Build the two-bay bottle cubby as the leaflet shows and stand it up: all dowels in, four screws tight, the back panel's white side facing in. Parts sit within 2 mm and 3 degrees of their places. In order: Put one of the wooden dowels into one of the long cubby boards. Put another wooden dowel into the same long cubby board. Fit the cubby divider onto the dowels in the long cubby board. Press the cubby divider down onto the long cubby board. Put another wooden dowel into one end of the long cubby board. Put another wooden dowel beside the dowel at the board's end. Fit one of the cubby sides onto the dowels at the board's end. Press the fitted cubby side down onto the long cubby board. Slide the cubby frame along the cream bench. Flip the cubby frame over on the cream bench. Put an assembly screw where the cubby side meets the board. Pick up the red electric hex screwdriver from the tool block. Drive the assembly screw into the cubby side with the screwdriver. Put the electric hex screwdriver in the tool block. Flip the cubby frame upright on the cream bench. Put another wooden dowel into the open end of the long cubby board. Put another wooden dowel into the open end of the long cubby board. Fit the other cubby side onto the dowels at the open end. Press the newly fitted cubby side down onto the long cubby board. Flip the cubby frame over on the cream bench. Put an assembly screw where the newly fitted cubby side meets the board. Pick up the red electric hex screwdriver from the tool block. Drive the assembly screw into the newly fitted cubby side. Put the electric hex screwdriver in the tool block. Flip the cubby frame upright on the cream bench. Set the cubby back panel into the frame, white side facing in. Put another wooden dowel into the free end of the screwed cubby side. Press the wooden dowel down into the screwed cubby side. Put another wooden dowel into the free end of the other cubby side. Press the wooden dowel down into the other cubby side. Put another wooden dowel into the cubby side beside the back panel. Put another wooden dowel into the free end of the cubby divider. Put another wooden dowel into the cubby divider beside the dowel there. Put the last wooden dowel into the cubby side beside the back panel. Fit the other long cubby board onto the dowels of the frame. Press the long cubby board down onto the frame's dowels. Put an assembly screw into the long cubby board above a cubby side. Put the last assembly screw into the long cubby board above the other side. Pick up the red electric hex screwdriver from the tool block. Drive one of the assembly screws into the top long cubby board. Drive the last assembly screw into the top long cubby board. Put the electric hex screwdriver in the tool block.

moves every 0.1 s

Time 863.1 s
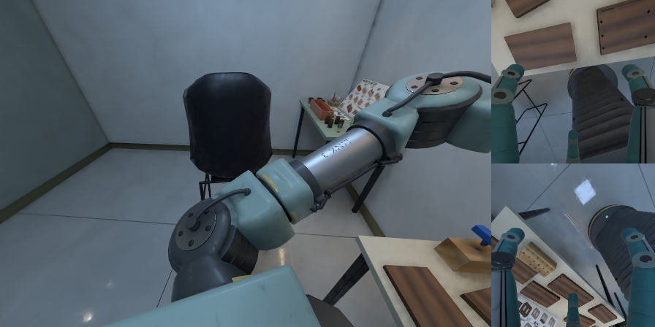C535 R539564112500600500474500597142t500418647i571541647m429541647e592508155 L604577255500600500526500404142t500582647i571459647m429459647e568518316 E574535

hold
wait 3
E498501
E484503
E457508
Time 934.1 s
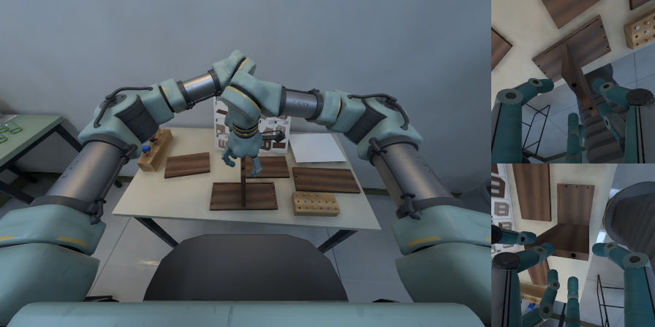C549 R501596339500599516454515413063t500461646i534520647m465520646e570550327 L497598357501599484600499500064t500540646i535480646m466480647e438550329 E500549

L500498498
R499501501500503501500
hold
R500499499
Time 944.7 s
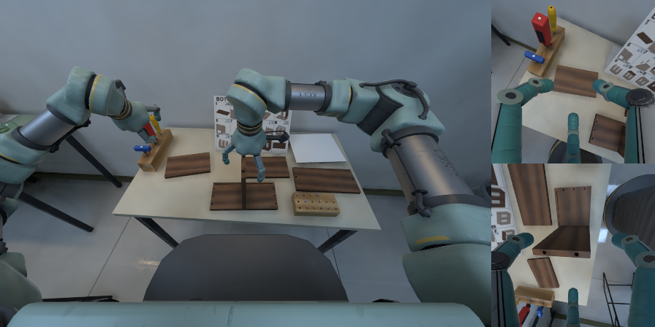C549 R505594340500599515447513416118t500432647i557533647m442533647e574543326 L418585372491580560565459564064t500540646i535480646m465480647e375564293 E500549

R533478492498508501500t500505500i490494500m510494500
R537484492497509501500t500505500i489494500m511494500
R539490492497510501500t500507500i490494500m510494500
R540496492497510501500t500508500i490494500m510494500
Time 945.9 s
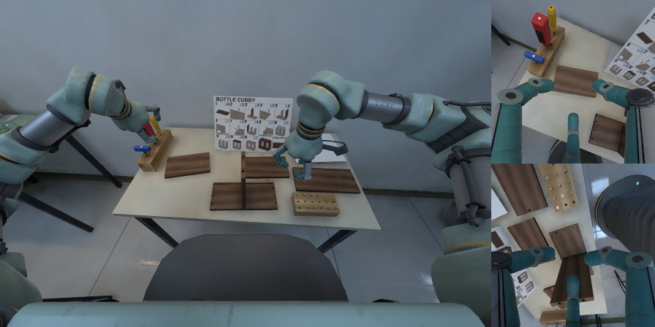C549 R540598333500600506424504435039t500466636i521512633m479512633e606547313 L418585372491580560565459564064t500540646i535480646m465480647e374564293 E500549

R536527494498509500500t500510495i495497500m505497500
R534529494498508500500t500508498i496498500m504498500
R532532494498508500500t500505499
R530534495498507500500t500504499
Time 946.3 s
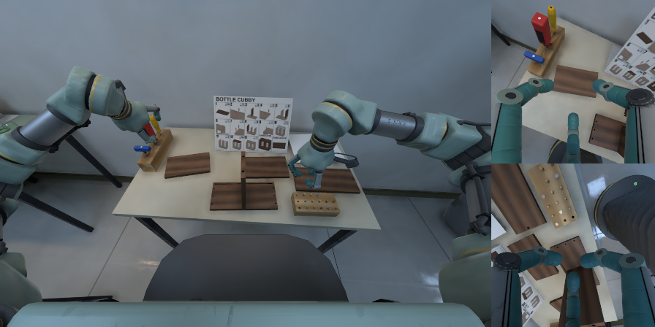C549 R550607332501600504418503442026t500475633i516510633m484510633e615553306 L418585372491580560565459564064t500540646i535480646m465480647e374564293 E500549

R528536495498507500500t500507500
R525538495498506500500t500504499i496498498m504498498
R523539496499506500500t500509496i488493492m512493492
R520539496499505500500t500501499i497498498m503498498
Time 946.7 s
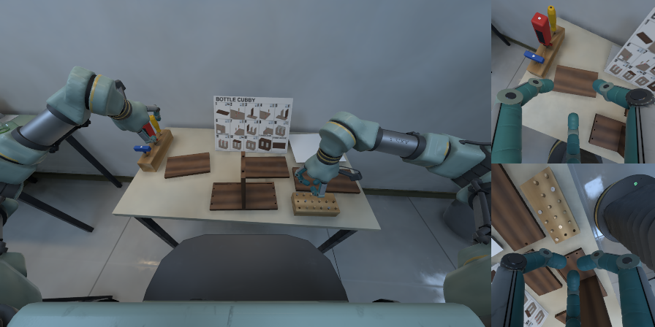C549 R558619330501600502415501448010t500483630i510506629m490506629e621560299 L418585372491580560565459564064t500540646i535480646m465480647e374564293 E500549

R518540497499504500500t500501501i503502502m497502502
R515541497499504500500
R513544497
R511549497500503500500m498501501
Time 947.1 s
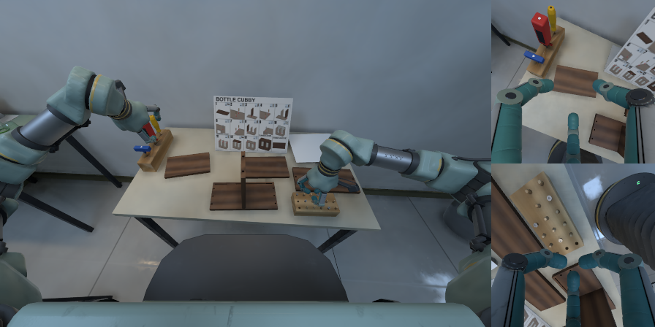C549 R563633330501600500413501452019t500482632i515509633m485509633e623567295 L418585372491580560565459564064t500540646i535480646m465480647e374564293 E500549

R510552497
R508550498500502500500
R505543498
R503529498
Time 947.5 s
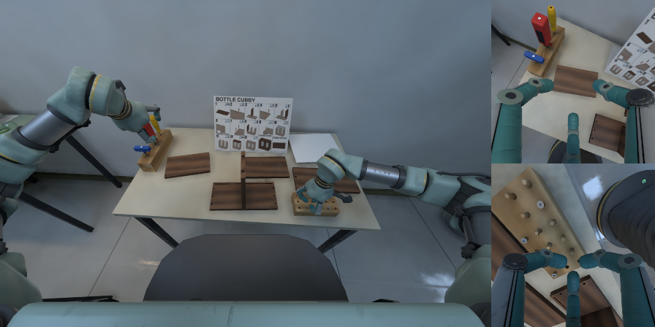C549 R565648329500600500412500453019t500482632i515509633m485509633e623575292 L418585372491580560565459564064t500540646i535480646m465480647e374564293 E500549

hold
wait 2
R500499499
hold
R500500499
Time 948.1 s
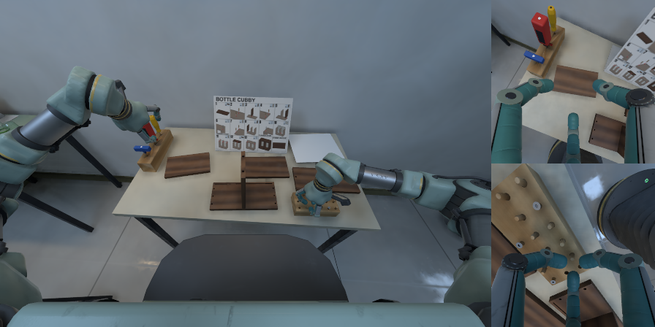C549 R566651329501600500412501453019t500482632i515509633m485509633e623578291 L418585372491580560565459564064t500540646i535480646m465480647e374564293 E500549

R499506500
R498514501500500501500
R498520501
R499521501
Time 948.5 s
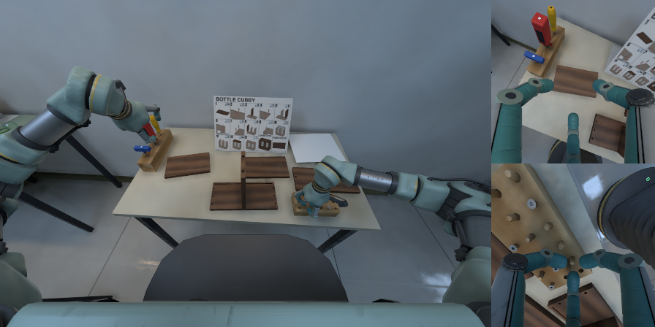C549 R565655330500600500412500453019t500482632i515509633m485509633e622580291 L418585372491580560565459564064t500540646i535480646m465480647e374564294 E500549

R499515500
R500508499
hold
hold
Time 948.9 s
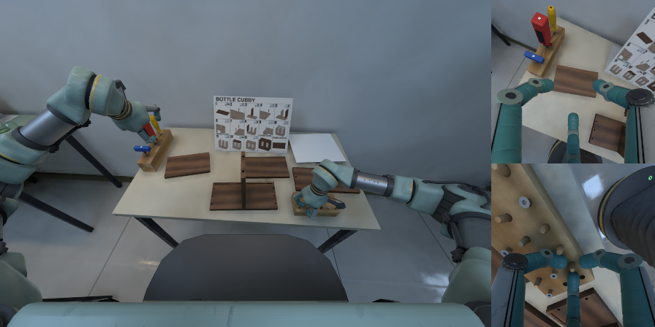C549 R565659330500600500412500453019t500482632i515509633m485509633e621582291 L418585372491580560565459564064t500540646i535480646m465480647e374564293 E500549

hold
Rt500505500i496497500m504497500
hold
Rt500505500i496497500m504497500
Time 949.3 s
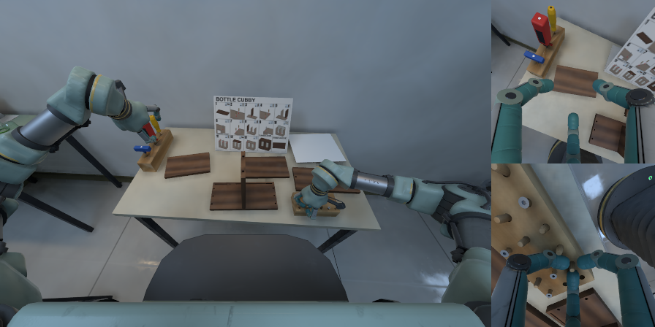C549 R565659330500600500412500453012t500486632i512507633m488507633e621582291 L418585372491580560565459564064t500540646i535480646m465480647e374564294 E500549

Rt500504500i495497500m505498500
Rt500504500m505498500
Rt500504500i495498500m505498500
Rt500503498i495497496m505497496
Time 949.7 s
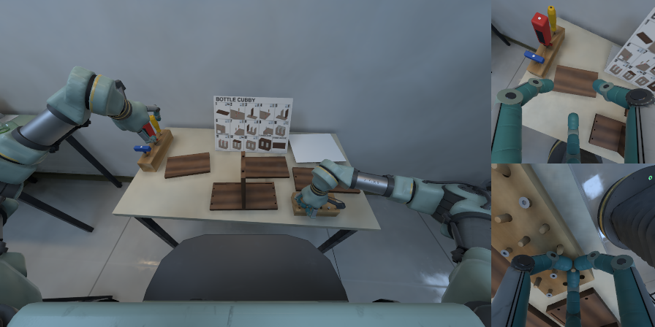C549 R565658330500600500412500453005t500490633i509505634m491505634e621582291 L418585372491580560565459564064t500540646i535480646m465480647e374564294 E500549

Rt500511491i484491485m516491485
Rt500519483i476486472m524486472
Rt500520481i474485470m526485470
R500494499t500520482
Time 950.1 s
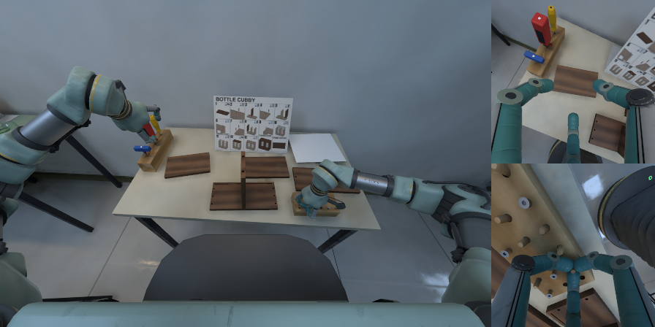C549 R565659330500600500412500453002t500491631i508505632m492505632e621582291 L418585372491580560565459564064t500540646i535480646m465480647e374564293 E500549

R500484499
R499474500
R498466501
R495465505
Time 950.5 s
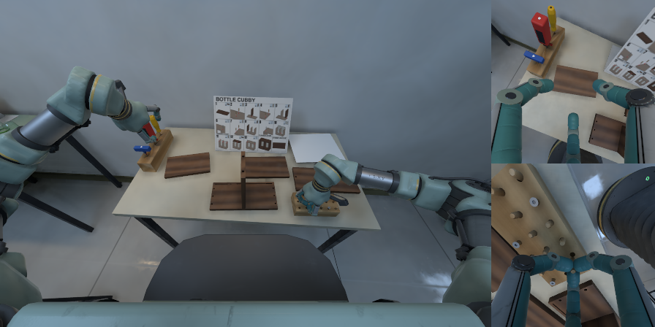C549 R565651330500600500412500453002t500491631i508504631m492505631e622579291 L418585372491580560565459564064t500540646i535480646m465480647e374564293 E500549

R488470510500501500500
R482476516
R477482521
R475486523
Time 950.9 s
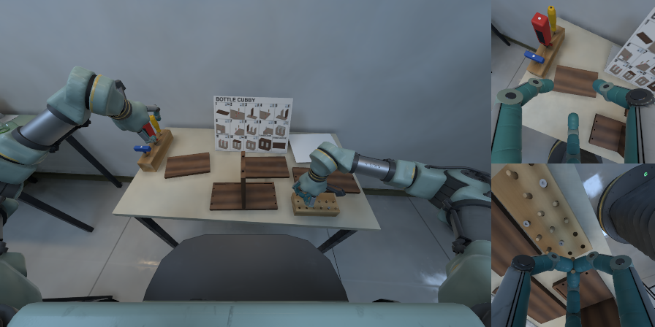C549 R559644335500600500411500454001t500491631i508504631m493505631e619576297 L418585372491580560565459564064t500540646i535480646m465480647e374564294 E500549

R474489524
R473492524500501500500
R473494525
R473498525i475486472m525485472
